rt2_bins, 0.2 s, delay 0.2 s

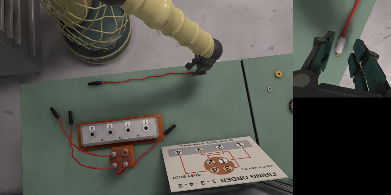R 840 -232 70, -1 -1 -100, -57 82 0, 38. Camera 779 -643 1175, -8 16 -98, 89 45 0

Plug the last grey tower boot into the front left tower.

0 128 129 114 128 128 126 192
